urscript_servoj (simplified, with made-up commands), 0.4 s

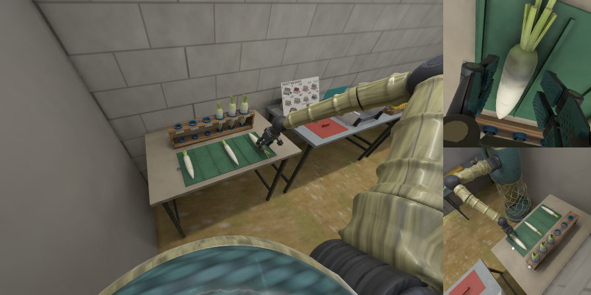R joints 131 54 13 104 91 26 -145, 753 -495 848, 38 5 -92, -11 99 0, 57. Torso joints 658. Camera 129 -24 1511, 69 -20 -69, -28 -96 0
servoj([2.2804, 0.9356, 0.2352, 1.8135, 1.5808, 0.4518, -2.5316])
rq_move(126)
set_torso([0.658])

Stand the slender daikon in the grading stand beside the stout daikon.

servoj([2.2047, 0.9086, 0.2583, 1.7733, 1.5596, 0.4097, -2.5024])
